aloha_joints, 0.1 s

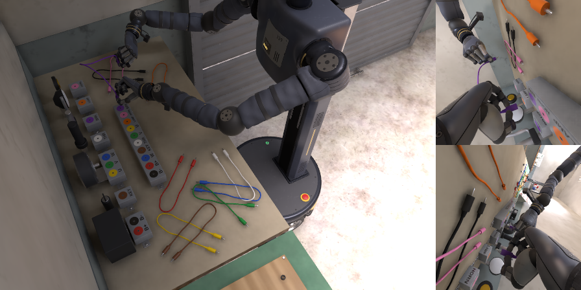R joints 13 37 16 76 100 -74 -151, 587 -418 102, 92 15 -36, -17 99 0, 1, tips 18 34 106, 19 56 108, 6 45 63, -10 43 56, -22 42 51. L joints 64 -7 -90 57 1 -18 -6, 651 -242 99, 91 -16 -38, 18 98 0, 1, tips 18 -34 106, 19 -56 108, 6 -45 62, -11 -44 55, -22 -42 50. Torso joints 758. Base. Camera 736 825 1214, -25 -51 -82, -90 44 0
[1.115, -0.129, -1.570, 0.995, 0.013, -0.316, -0.112, 0.01, 0.018, -0.034, 0.106, 0.019, -0.056, 0.108, 0.006, -0.045, 0.062, -0.011, -0.044, 0.055, -0.022, -0.042, 0.050, 0.225, 0.651, 0.271, 1.326, 1.747, -1.288, -2.631, 0.01, 0.018, 0.034, 0.106, 0.019, 0.056, 0.108, 0.006, 0.045, 0.063, -0.010, 0.043, 0.056, -0.022, 0.042, 0.051, 0.758, 0.000, 0.000, 0.000]

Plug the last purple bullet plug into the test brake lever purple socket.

[1.103, -0.140, -1.576, 0.958, 0.030, -0.287, -0.109, 0.00, 0.019, -0.043, 0.102, 0.020, -0.048, 0.103, 0.006, -0.045, 0.062, -0.011, -0.044, 0.055, -0.022, -0.042, 0.051, 0.224, 0.651, 0.272, 1.327, 1.747, -1.287, -2.631, 0.00, 0.019, 0.042, 0.103, 0.020, 0.048, 0.104, 0.006, 0.045, 0.063, -0.010, 0.043, 0.056, -0.021, 0.041, 0.051, 0.758, 0.000, 0.000, 0.000]
